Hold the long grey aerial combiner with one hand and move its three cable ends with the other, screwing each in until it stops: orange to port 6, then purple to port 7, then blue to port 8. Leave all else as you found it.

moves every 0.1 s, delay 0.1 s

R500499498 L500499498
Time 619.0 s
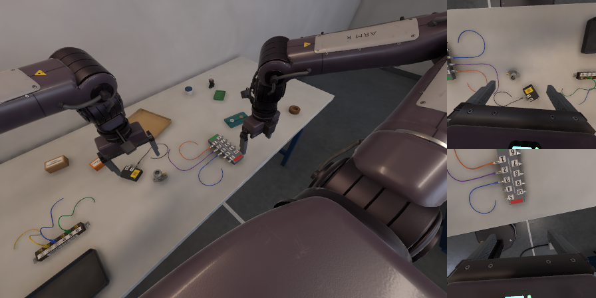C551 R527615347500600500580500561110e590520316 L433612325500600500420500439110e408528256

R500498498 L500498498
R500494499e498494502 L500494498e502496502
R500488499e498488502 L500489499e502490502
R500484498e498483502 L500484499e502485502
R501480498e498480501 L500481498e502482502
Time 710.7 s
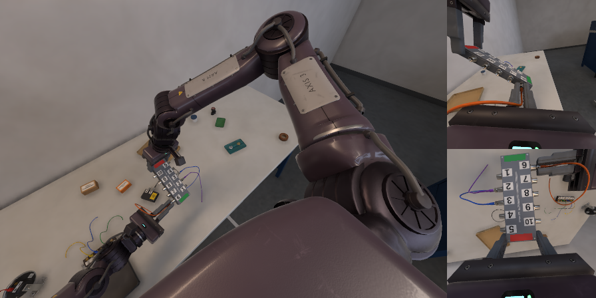C551 R437637340462592503444480420059e528534340 L450657311555520581573535441007e390593199

L501499499512505519500e497494510
L502499499512505518500e494487521
L502500499512504517500e491479537
L501500499509503512500e494482534
hold
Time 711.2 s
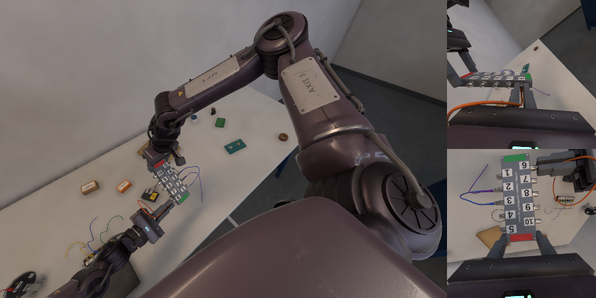C551 R437638340462592503444480419059e528534340 L451657311555521581547572449007e386587209

L501499499
hold
hold
hold
hold
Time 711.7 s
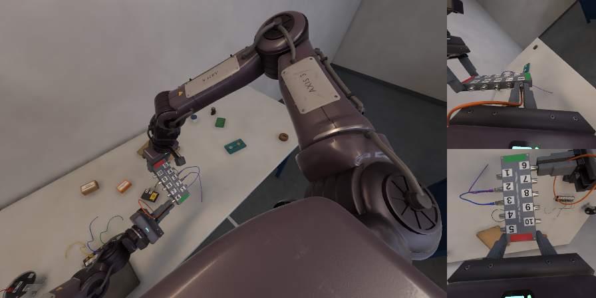C551 R437637340462592503444480420059e529534340 L451657311555521581544575451007e386585212

L501500500500500501500
hold
L501499499
hold
hold
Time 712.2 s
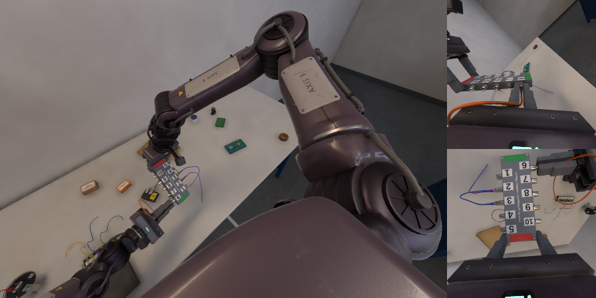C551 R437637340461592503444480420059e529534340 L450657311555521581543576451007e386585212

hold
L501499499500500500510
hold
hold
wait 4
L499499496499500497500
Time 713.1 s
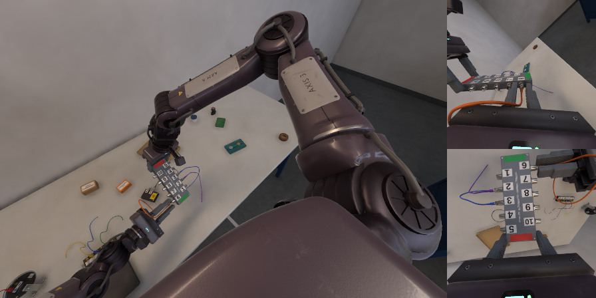C551 R437637340462592503444480420059e528534340 L450657311555521581543576451017e386585212

L496498493496499494500
L493496488493497490500
L491493483490496485500
R502499499498501500500 L490490476485495479500
R504500501496504501500 L490486473482494474500
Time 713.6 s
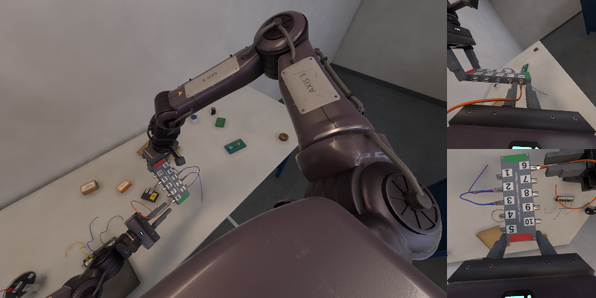C551 R437638340462592503444479420059e529534340 L447656306555521581556562445017e384583206

R507501503493508502500 L491484472480493470500
R510503505490511503500 L493484476479492469500
R513506508487515505500 L497486485479492471500e498489482
R516509510483519506500 L499490494481493473500
R518511510480522506500e530521504 L500493501482494474500
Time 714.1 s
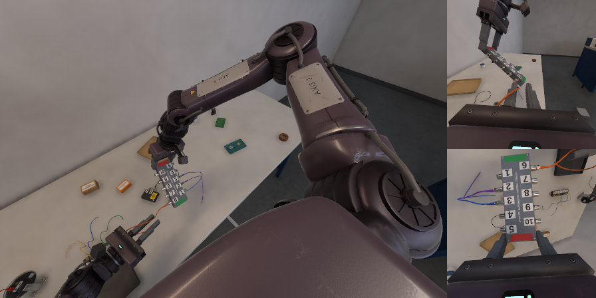C551 R440640343457590496433465435059e537540343 L443648294555521581582501443017e382576191

R520512509479524507500e531523501 L500495503482494474500
R520513505479525508500e533522499 L501495503482494475500
R520514502479525508500 L501494502483494475500
R519514499480525508500 L501494502483493475500
R519516496479525508500 L500495502482493475500
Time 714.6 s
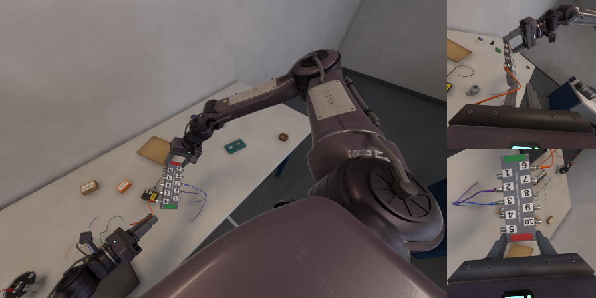C551 R450647346440579486422439489059e555552342 L442645295556521580574445462017e382576187

R519516493479524509500 L500494503483494476500
R518516492479524509500 L499495504483494476500
R516516488479524508500 L499495504482493475500
R514516485479524508500 L499495503482493475500
R512515483479525509500 L499494502483494475500
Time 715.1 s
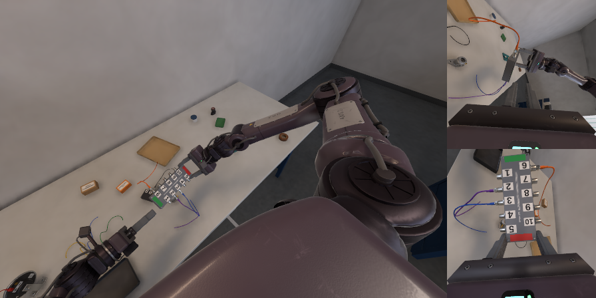C551 R459657343423564491441436549059e570564337 L441642297556521580541409495017e383577186

R511514481479524509500e508518492 L500494502483494475500e499499502
R509513480479524509500e503519493 L500495503482494475500
R506512478479524509500e502522492 L500495504482493475500
R504510476480524509500e498524492 L500495503483493475500
R502508476480524509500 L500494502483494475500
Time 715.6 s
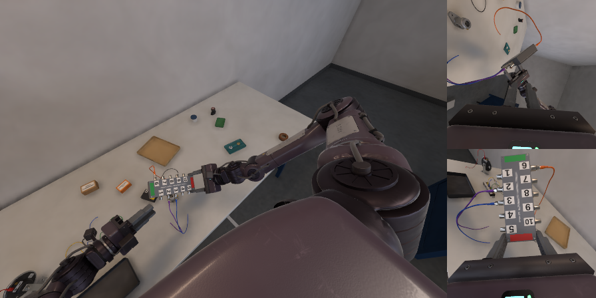C551 R464665334414550508485459590059e576575332 L441640300556521580493405530017e383577186

R500507475480524509500 L499494503483494476500
R498506475480524509500 L500495504483494477500
R496503476480524508500 L503498507486495480500
R494502478482522508500 L506500511490496486500
R494501482485518507500 L508503515495498492500
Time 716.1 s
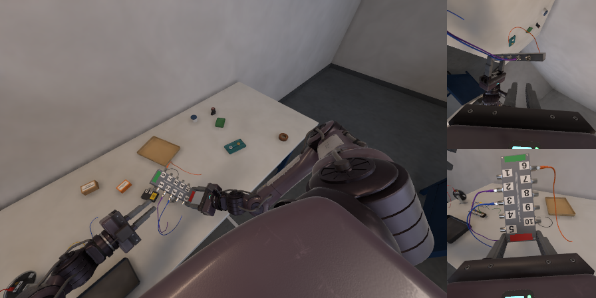C551 R464670321417546531534498594059e573590326 L441638303556521580451430552017e383579186

R496500486489514506500e488519491 L510506518498499497500
R497499490492510504500 L510509518
R498499493495506503500 L507510516
L503510513
L500509510
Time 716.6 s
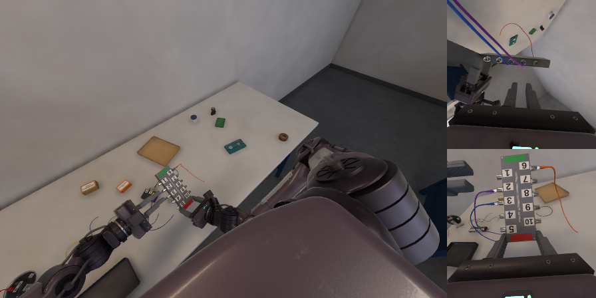C551 R462671314422547542556520580059e568599322 L445642312556521580445437555017e385585195

R501499498501500501500 L499506506
L500504503
R501498498501500501500 L500501501
R501498499
L500499499
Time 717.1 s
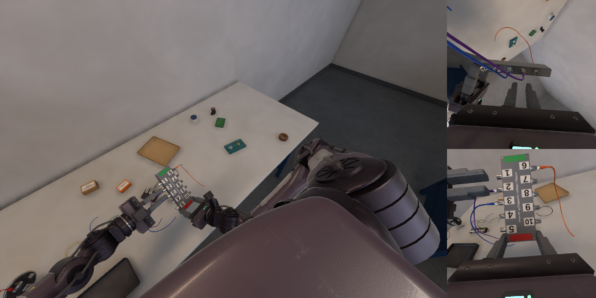C551 R462671314422546543556521580059e568600321 L445645316556521580445437555017e386588199

R500499500501500501500
hold
hold
R501498499
hold
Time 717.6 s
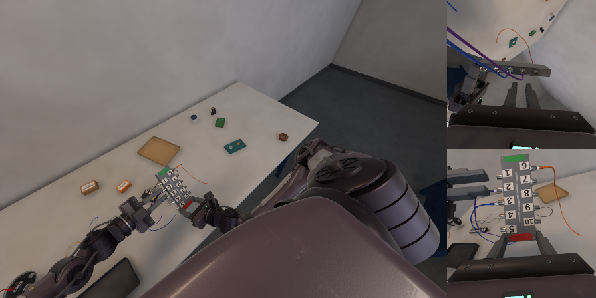C551 R461671314422546543556521580059e568600321 L445645316556521580445437555017e386588199

hold
hold
hold
hold
hold
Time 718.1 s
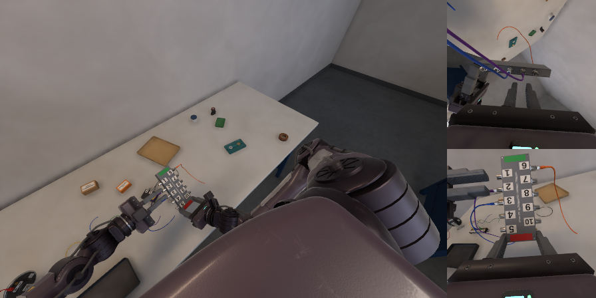C551 R462671314422546543556521580059e568600321 L445645316556521580445437555017e386588199

hold
hold
hold
hold
hold
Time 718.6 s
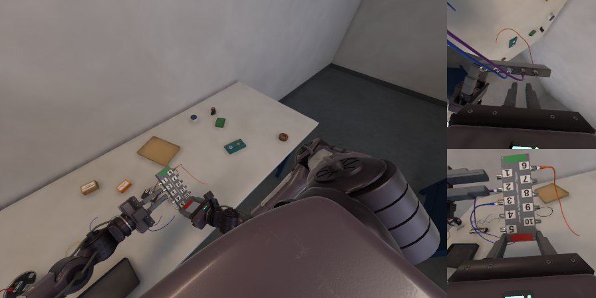C551 R462671314422546543556521580059e568600321 L445645316556521580445437555017e386588199

hold
hold
L500503502
L498506504501501500500
L496508505
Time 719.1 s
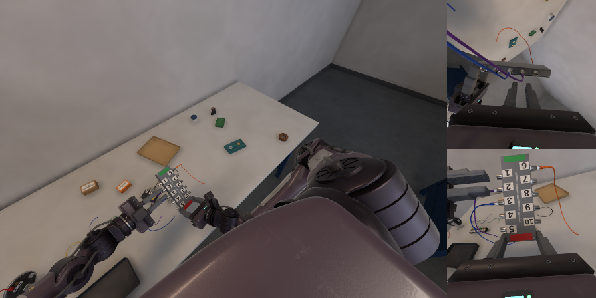C551 R461671314422546543556521580059e568600321 L445646316556521580445437555017e386588199

L495509505
L495508503
L495507501502501503500
L497504500514505519500e498496510
L500500500527509537500e495491513
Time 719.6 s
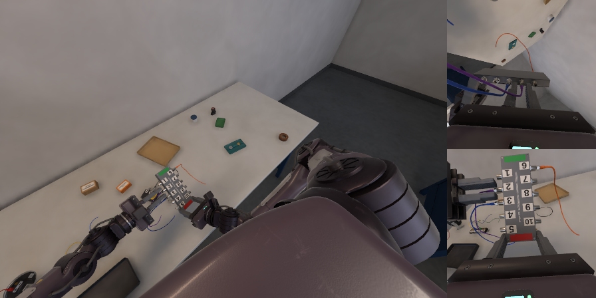C551 R462671314422546543556521580059e568600321 L442650319557520580447435554017e387590202

L500499500533511546500
L501500499534512547500
L501499499534512547500
L501499498534512547500
L501499498534512547500e497489515
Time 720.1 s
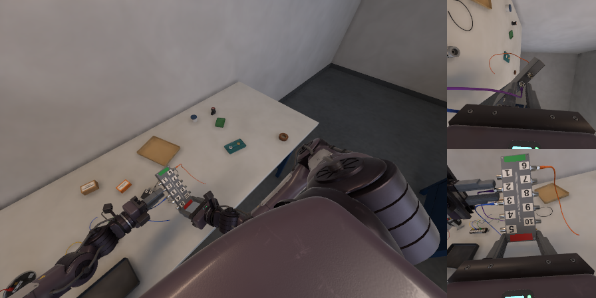C551 R462670314422546543556521580059e568600321 L442650319557520580526404506017e385585208

L500499499534511547500
L500499500534511547500
L501500499533512547500
L501499499534512547500
L501499499534512547500e501497509
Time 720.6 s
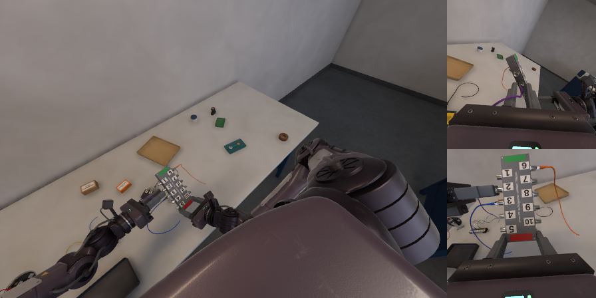C551 R462670314422546543556521580059e568600321 L441651319557521580582474449017e384580215

L501499499534512547500e501500503
L501499498531511543500
L501499498519507527500
L500499499507503510500
hold
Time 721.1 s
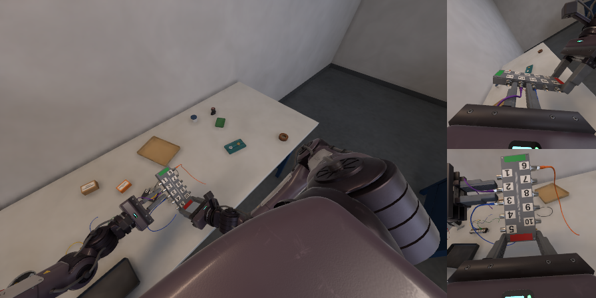C551 R462670314422546543556521580059e568600321 L442651319557520580556562445017e384578218

hold
L501499499
hold
hold
hold
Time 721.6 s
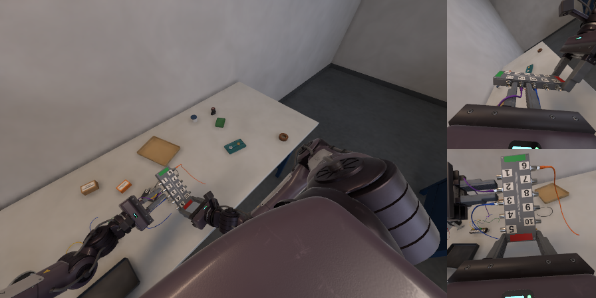C551 R462670314422546543556521580059e568600321 L442651319557520580554564445017e384578218

hold
hold
hold
hold
hold
